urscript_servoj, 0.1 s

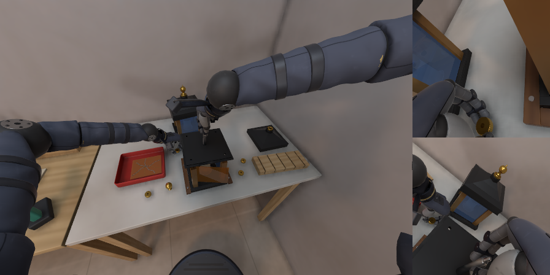R joints 126 21 -113 114 79 -60 83, 487 6 267, 0 0 -100, 96 27 0, 3, tips 15 36 124, 24 56 125, 7 54 125, -10 43 56, -22 42 51. L joints 91 37 -122 84 83 -23 16, 615 156 14, 0 1 -100, -77 63 1, 17, tips 16 -31 124, 23 -63 124, 5 -63 124, -10 -43 55, -22 -42 51. Torso joints 696. Base. Head 0 45. Camera 132 0 590, 71 0 -70, 0 -100 0
servoj([2.2065, 0.3666, -1.9674, 1.9976, 1.3863, -1.0518, 1.4501]) # right
rq_move(246) # right
set_thumb([0.015, 0.036, 0.124]) # right
set_index([0.024, 0.056, 0.125]) # right
set_middle([0.007, 0.054, 0.125]) # right
set_ring([-0.010, 0.043, 0.056]) # right
set_little([-0.022, 0.042, 0.051]) # right
servoj([1.5824, 0.6470, -2.1229, 1.4723, 1.4473, -0.3994, 0.2706]) # left
rq_move(209) # left
set_thumb([0.016, -0.031, 0.124]) # left
set_index([0.023, -0.063, 0.124]) # left
set_middle([0.005, -0.063, 0.124]) # left
set_ring([-0.010, -0.043, 0.055]) # left
set_little([-0.022, -0.042, 0.051]) # left
set_torso([0.696])
set_base([0.000, 0.000, 0.0000])
set_head([0.0009, 0.7820])

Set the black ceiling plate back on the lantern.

servoj([2.1930, 0.3643, -1.9826, 2.0216, 1.3203, -1.0430, 1.4917]) # right
rq_move(255) # right
set_thumb([0.015, 0.046, 0.121]) # right
set_index([0.022, 0.051, 0.124]) # right
set_middle([0.006, 0.049, 0.123]) # right
set_ring([-0.010, 0.044, 0.056]) # right
set_little([-0.021, 0.041, 0.052]) # right
servoj([1.5825, 0.6472, -2.1230, 1.4730, 1.4458, -0.3992, 0.2722]) # left
rq_move(248) # left
set_thumb([0.017, -0.052, 0.116]) # left
set_index([0.021, -0.052, 0.121]) # left
set_middle([0.005, -0.053, 0.120]) # left
set_ring([-0.010, -0.043, 0.056]) # left
set_little([-0.021, -0.041, 0.051]) # left
set_base([0.000, 0.000, -0.0002])
set_head([0.0016, 0.7830])
